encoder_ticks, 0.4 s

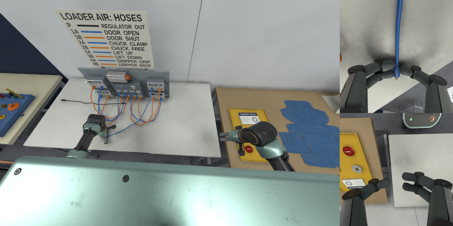R joints -25 39 139 30 -92 -63, 329 -299 184, 24 1 -97, -3 100 0, 22, tips 0 -20 129, 12 19 130, -12 19 130. L joints -7 29 86 17 -85 27, 346 473 2, -11 22 -97, -88 -47 -1, 8, tips 0 14 129, 12 -10 130, -12 -12 130. Torso joints 865. Base. Camera 119 4 790, 50 3 -86, 6 -100 0
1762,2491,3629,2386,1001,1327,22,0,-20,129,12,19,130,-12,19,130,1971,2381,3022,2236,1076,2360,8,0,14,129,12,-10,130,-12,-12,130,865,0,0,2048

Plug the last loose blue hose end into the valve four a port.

1762,2490,3629,2386,1001,1327,22,0,-21,129,12,19,130,-12,19,130,1965,2391,3043,2245,1060,2364,0,0,-4,117,12,4,122,-12,5,121,865,0,0,2048
